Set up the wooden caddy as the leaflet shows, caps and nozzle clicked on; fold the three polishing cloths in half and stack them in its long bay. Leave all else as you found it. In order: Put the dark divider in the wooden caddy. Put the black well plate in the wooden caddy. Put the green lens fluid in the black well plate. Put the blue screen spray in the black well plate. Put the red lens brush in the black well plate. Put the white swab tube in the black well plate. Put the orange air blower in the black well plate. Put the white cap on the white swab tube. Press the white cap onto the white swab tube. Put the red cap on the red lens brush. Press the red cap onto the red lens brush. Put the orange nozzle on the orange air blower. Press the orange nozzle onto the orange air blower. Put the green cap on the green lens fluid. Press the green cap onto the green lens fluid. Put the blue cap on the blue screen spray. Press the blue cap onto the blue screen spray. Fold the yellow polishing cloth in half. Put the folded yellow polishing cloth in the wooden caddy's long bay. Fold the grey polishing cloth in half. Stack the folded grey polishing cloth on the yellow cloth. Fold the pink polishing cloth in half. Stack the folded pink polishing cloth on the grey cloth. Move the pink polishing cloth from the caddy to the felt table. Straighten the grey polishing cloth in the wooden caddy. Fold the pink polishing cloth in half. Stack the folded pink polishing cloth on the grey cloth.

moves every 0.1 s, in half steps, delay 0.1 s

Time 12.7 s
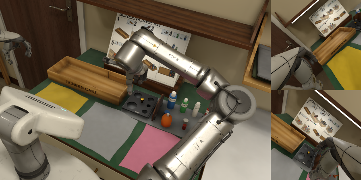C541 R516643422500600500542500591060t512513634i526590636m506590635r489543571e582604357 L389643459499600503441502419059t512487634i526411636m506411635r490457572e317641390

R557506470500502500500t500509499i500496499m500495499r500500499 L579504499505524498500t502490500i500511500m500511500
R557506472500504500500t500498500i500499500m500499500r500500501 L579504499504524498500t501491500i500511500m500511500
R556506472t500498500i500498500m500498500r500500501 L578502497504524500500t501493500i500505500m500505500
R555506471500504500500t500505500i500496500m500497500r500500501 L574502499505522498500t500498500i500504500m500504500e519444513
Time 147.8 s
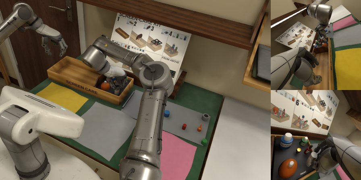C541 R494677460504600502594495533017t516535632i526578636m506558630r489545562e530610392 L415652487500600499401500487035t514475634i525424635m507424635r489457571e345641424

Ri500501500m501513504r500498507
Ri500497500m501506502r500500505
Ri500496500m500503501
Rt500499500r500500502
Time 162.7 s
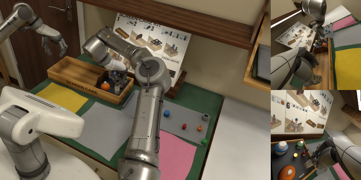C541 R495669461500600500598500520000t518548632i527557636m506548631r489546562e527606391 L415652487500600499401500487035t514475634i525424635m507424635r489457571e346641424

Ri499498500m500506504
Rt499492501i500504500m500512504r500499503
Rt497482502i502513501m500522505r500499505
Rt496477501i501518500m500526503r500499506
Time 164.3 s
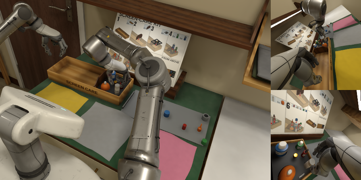C541 R495669461500600501598500520034t514525634i526576636m507576635r489543571e527606391 L415652487500600499401500487035t514475634i525424635m507424635r489457571e346641424

R501516497
R500520496
R500516496
R501510497
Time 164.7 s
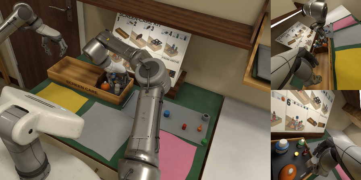C541 R495673461500600500598500520034t514526634i526576636m507576635r489543571e527607392 L415652487500600499401500487035t514475634i525424635m507424635r489457571e346641424

hold
R501500497
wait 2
Rt500503500i500495499m500497500
Rt501504500i500493499m500496500
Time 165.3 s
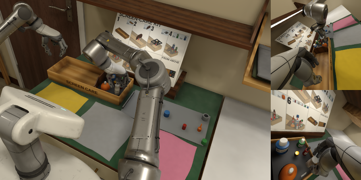C541 R495674461500600500598500520034t514526634i526576636m507576635r489543571e527608392 L415652487500600499401500487035t514475634i525424635m507424635r489457571e346641424

Rt501504500m500496500
Rt501504500i500496500m500496500
Rt501503500i500497500m500496500
Rt501503500i500496500m500496500
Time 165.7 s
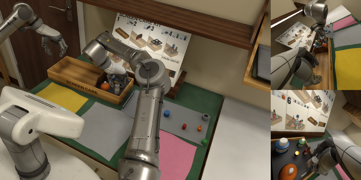C541 R495674461500600500598500520022t515531634i526568635m507570635r489543571e527608392 L415652487500600499401500487035t514475634i525424635m507424635r489457571e346641424

Rt501503500i500496500m500496500
Rt500499500i499501500m500496500
Rm500496500
Rm500495500
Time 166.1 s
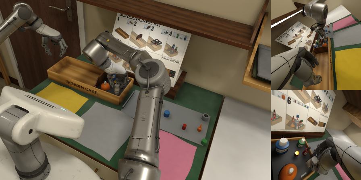C541 R495674461500600500598500520020t515530634i525568635m507565635r489543571e527608392 L415652487500600499401500487035t514475634i525424635m507424635r489457571e346641424

Rt500504500i500498500m500500499
Rt501509498i500496499m500499499r500500497
Rt501507498m500500499
Rm500498499r500500497
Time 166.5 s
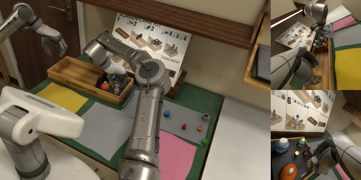C541 R495674461500600500598500520017t516533634i526567635m507565635r489543569e527608392 L415652487500600499401500487035t514475634i525424635m507424635r489457571e346641424

Rt500505499i499496499m500497499r500500497
Rt500507499i499495499r500500497
Rt500507499r500500497
Rt500508498r500501497
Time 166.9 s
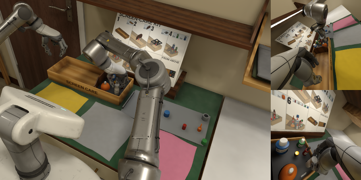C541 R495674461500600500598500520016t516533634i525567635m507564635r489543565e527608392 L415652487500600499401500487035t514475634i525424635m507424635r489457571e346641424

Rt500508498r500501497
R501494497t500508498m500497499r500501497
R501492497t500508498i499495499
R501492497t500508498r500501498
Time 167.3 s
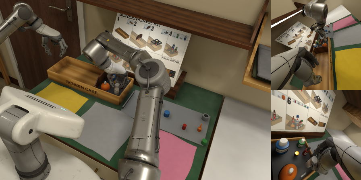C541 R495673461500600501598500520016t516533634i525567635m507564635r489545562e527608392 L415652487500600499401500487035t514475634i525424635m507424635r489457571e346641424

R501494497t500509498
Rt500509498i499494498r500502499
Rt500509498
Rt500509498
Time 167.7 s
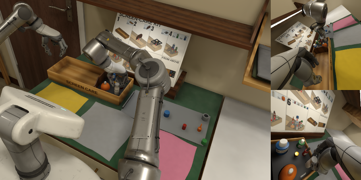C541 R495673461500600500598500520016t516533634i525566635m507564635r489547560e527607392 L415652487500600499401500487035t514475634i525424635m507424635r489457571e346641424

Rt500510497
Rt500510497m499496498
R501502497t500510497
R499504498t500510497i499493498
R499504498t500510497m500497499
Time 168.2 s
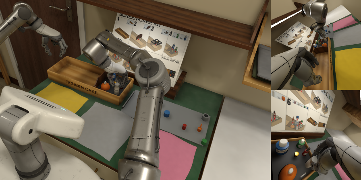C541 R495673461500600500598500520015t516534634i525567635m506563634r489547560e527608392 L415652487500600499401500487035t514475634i525424635m507424635r489457571e346641424

R501502497t500510497
Rt500510497
Rt500510497
Rt499510498
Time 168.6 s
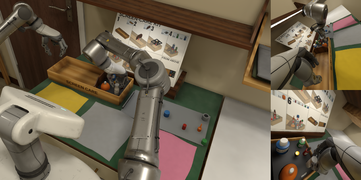C541 R494674461500600500598500520015t516534634i525567635m506564635r489547560e527608392 L415652487500600499401500487035t514475634i525424635m507424635r489457571e346641424

Rt499510498
Rt500505499i500497499m500498499
Rt500500499i500501500m500501500
hold
Rt500499500m500501500
